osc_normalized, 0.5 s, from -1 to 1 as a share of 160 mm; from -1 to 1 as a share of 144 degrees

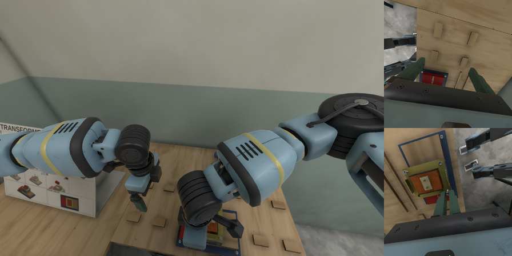R 307 -14 95, 0 -1 -100, -99 16 0, 8. L 409 135 132, 0 0 -100, 99 -15 0, 106. Head 0 38. Camera 181 0 565, 79 0 -62, 0 -100 0

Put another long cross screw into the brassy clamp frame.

[0.000, -0.001, -0.072, 0.000, 0.000, 0.000, 0.90, 0.000, 0.000, 0.000, 0.000, 0.000, 0.000, -0.93, 0.000, 0.000]
